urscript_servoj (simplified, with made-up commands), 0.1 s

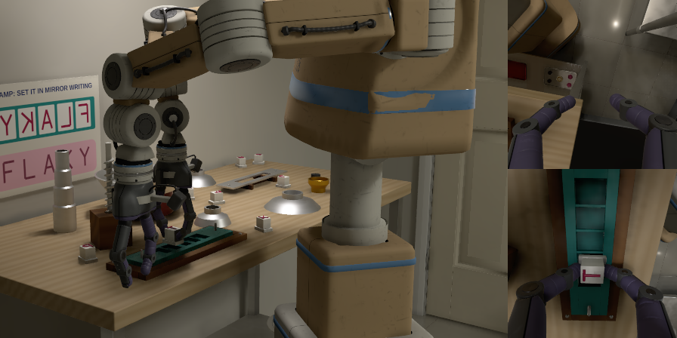R joints 86 12 -114 99 -66 -8 47, 336 -137 834, 0 0 -100, -63 78 0, 21, tips 0 -19 146, 0 18 146. L joints 90 12 -111 72 -69 5 26, 442 173 867, 0 0 -100, 58 81 0, 41, tips 0 29 146, 0 -28 146. Torso joints 544. Base. Camera 562 1331 1280, -25 -94 -21, -97 26 1
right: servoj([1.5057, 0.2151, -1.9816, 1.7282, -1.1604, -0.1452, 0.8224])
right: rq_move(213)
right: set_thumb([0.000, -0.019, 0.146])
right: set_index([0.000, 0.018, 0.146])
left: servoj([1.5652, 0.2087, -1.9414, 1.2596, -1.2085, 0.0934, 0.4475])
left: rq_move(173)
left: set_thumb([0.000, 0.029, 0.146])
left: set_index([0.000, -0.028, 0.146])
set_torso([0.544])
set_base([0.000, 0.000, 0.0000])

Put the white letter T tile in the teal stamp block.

right: servoj([1.4962, 0.2171, -1.9869, 1.7222, -1.1513, -0.1558, 0.8138])
right: rq_move(243)
right: set_thumb([0.000, -0.009, 0.142])
right: set_index([0.000, 0.004, 0.141])
left: rq_move(172)
left: set_index([0.000, -0.028, 0.147])
set_base([0.000, 0.000, 0.0001])
